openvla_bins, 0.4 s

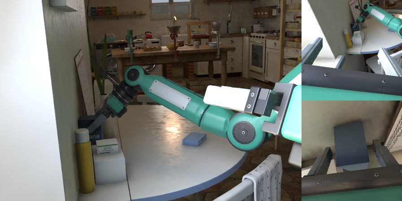R -186 76 1066, -71 69 11, -7 -23 97, 80. L 122 11 394, -44 -12 89, 85 27 45, 110. Camera 1222, -5 -97 -23

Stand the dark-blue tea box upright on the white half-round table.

128 128 128 128 128 128 109 128 128 128 128 128 128 255
